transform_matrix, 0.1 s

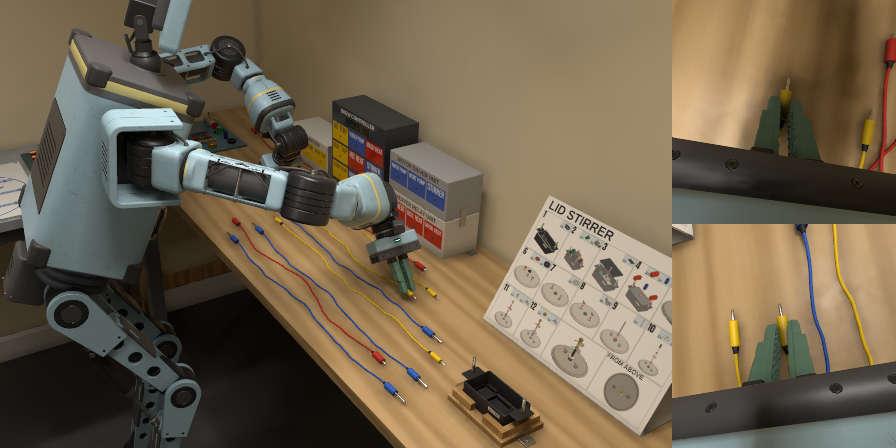R 560 -431 31, 9 -60 -80, -99 -13 -1, 9. L 470 233 33, -7 60 -79, 99 13 1, 9. Base. Camera -172 -1726 970, 35 81 -47, 92 -39 0
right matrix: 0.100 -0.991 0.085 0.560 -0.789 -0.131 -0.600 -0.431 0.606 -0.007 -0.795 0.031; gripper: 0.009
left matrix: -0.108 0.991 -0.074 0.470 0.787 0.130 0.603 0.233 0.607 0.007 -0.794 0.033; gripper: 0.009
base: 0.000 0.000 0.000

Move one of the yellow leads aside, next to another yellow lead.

right matrix: 0.112 -0.989 0.098 0.558 -0.792 -0.148 -0.592 -0.426 0.600 -0.012 -0.800 0.063; gripper: 0.000
left matrix: -0.094 0.994 -0.063 0.470 0.789 0.113 0.604 0.228 0.607 0.007 -0.794 0.065; gripper: 0.000
